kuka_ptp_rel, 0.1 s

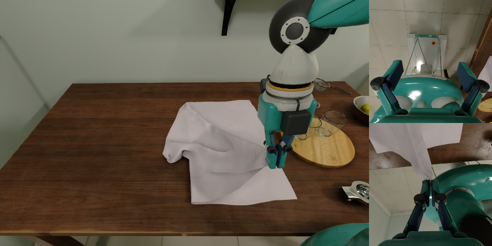R joints 41 -18 137 -11 62 55, 183 -345 203, -11 21 -97, -99 -1 11, 3. L joints -37 36 91 -17 67 46, 437 -36 232, 0 0 -100, 0 -100 0, 96. Torso joints 503. Camera 357 -134 506, 1 -72 -69, -100 0 -1

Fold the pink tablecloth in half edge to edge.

R: PTP_REL {A1 -5.17, A2 0.40, A3 -2.69, A4 -1.49, A5 2.13, A6 5.12}
R: GRIP(4.2)
